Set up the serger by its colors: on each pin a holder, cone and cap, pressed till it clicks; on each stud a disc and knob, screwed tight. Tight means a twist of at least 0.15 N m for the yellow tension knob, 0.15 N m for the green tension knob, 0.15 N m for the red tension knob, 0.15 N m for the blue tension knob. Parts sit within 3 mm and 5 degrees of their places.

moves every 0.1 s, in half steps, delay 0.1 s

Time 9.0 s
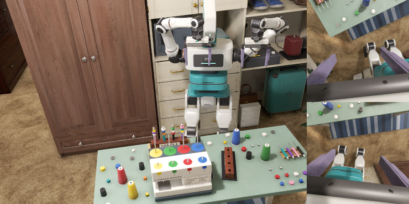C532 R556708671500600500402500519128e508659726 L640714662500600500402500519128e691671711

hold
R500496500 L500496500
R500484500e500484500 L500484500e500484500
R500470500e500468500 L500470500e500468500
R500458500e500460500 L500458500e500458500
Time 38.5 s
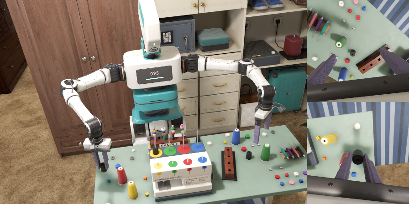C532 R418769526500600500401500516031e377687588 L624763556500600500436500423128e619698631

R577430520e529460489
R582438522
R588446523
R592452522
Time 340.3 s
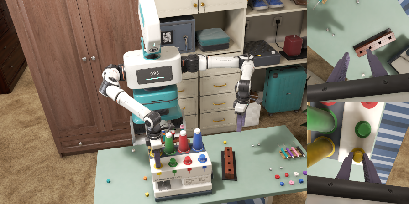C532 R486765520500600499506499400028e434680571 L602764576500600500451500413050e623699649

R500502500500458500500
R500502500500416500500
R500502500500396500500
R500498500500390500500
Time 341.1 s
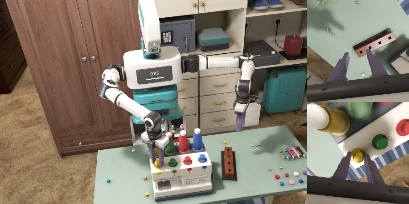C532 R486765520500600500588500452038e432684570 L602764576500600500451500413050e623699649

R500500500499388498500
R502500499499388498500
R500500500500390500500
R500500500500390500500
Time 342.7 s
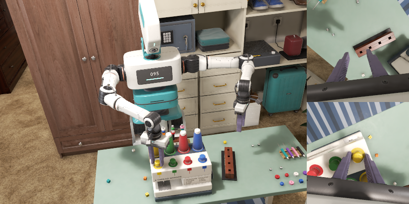C532 R486765520500600500406500535038e430691569 L602764576500600500451500413050e623700649

R500500500500544500500
R500500500500584500500
R500500500500604500500
R498500501500610500500
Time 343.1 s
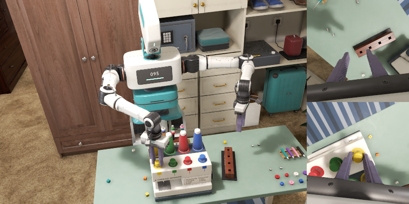C532 R486765520500600500416500554028e430691569 L602764576500600500451500413050e623700649

R498500501501610502500e508486502
R498500501501610502500
R498500501500612500500
R498500501500612500500
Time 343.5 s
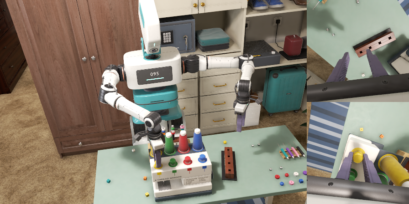C532 R486765520500600500483500599028e430688569 L602764576500600500451500413050e623700649

R498500501500610500500
R498500501500610500500
R498500501500612500500
R498500501500612500500
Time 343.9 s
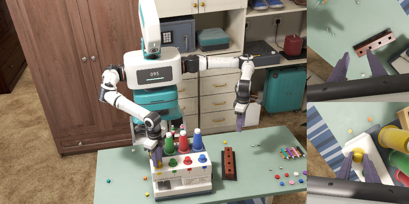C532 R486765520500600500562500579028e430687570 L602764576500600500451500413050e623700649

R498500501502610499500
R498500501502610499500e507484503
R498500501500610500500
R498500501500610500500
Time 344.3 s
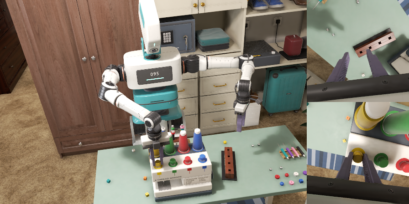C532 R486765520500600500600500507028e431685570 L602764576500600500451500413050e623700649

R498500501500612500500
R498500501500612500500
R498500501500610500500
R498500501500610500500
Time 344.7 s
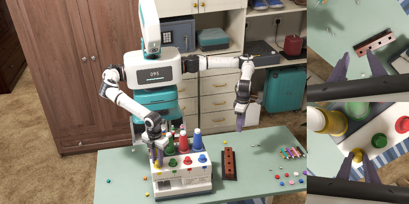C532 R486766520500600500572500431028e433682571 L602764576500600500451500413050e623700649

R498500501500608500500
R498500501500596500500
R498500501500576500500
R498500501500542500500
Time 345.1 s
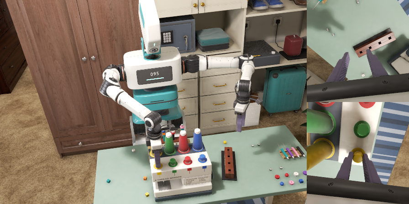C532 R486766520500600500495500400028e434680571 L602764576500600500451500413050e623700649

R498500501500514500500
hold
hold
R498500501500470500510
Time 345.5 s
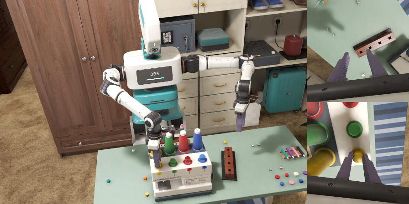C532 R486766520500600500483500401028e434680572 L602764576500600500451500413050e623700649

R498500501500436500500
R498500501500410500500
R498500501500394500500
R500500500500388500500
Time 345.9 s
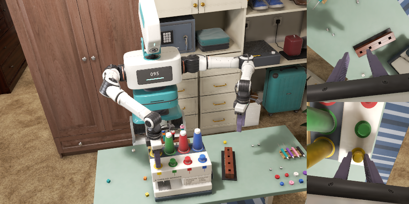C532 R486766520500600500523500403038e433681571 L602764576500600500451500413050e623700649

R500500500500390500500
R502500499500390500500
R500500500500390500500e497504499
R500500500500390500500
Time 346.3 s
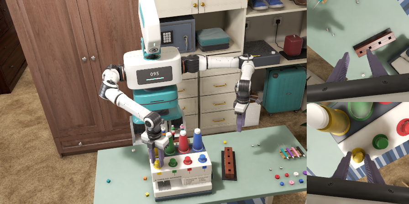C532 R486766520500600500592500461038e432684570 L602764576500600500451500413050e623700649

R502498499499388498500
R500500500500388500500
R500500500500390500500
R500500500500390500500
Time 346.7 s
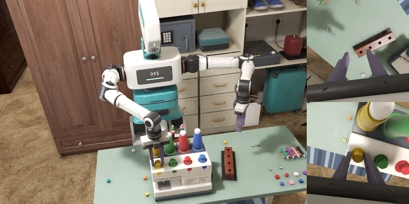C532 R486765520500600500594500533038e431686570 L602764576500600500451500413050e623700649

R500500500500390500500
R500502500500390500500
R500500500500390500500
R500500500500390500500
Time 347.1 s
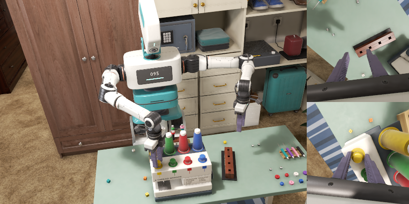C532 R486766520500600500530500595038e430688569 L602764576500600500451500413050e623700649

R500500500500388500500
R500500500500388500500
R500500500500390500500e500502500
R500500500500390500500
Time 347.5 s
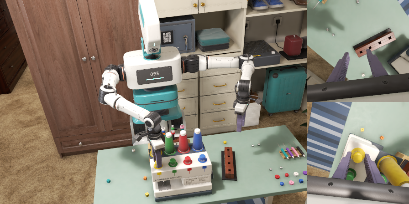C532 R486765520500600500458500591038e430690569 L602764576500600500451500413050e623700649

R500500500500392500500
R500500500500406500500
R500500500500430500482
R500500500500486500500
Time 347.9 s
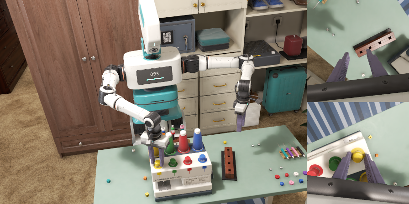C532 R486765520500600500406500535038e429691569 L602764576500600500451500413050e623700649

R500500500501544502500
R500500500501584502500
R500500500500604500500
R498500501500610500500e499486503
